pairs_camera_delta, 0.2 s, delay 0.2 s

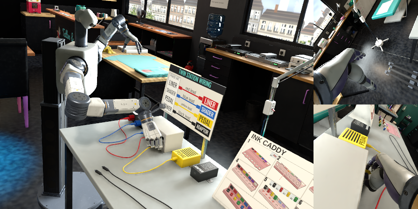R 2 213 1446, 10 89 45, 40 38 -84, 1, tips 15 35 105, 18 57 108, 6 45 63, -10 43 56, -22 42 51. L -178 -370 2069, -10 93 35, -99 -11 1, 96, tips 15 12 123, 21 -106 124, 4 -106 125, -13 -107 122, -28 -104 102. Base. Camera 726, 11 -93 -35

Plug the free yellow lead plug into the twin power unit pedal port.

R: position x=+15 y=-5 z=+10 rotation rx=-0.8 ry=+5.9 rz=+2.2 grip=-1 thumb thumb_x=+5 thumb_y=+16 thumb_z=-8 index index_x=+3 index_y=-15 index_z=-9 middle middle_x=+0 middle_y=+0 middle_z=+0 ring ring_x=+0 ring_y=+0 ring_z=+0 little little_x=+1 little_y=-1 little_z=+0 | L: position x=+2 y=+1 z=+2 rotation rx=-0.1 ry=-0.1 rz=+0.1 | base forward=+0 left=+0 turn_left=+0.0
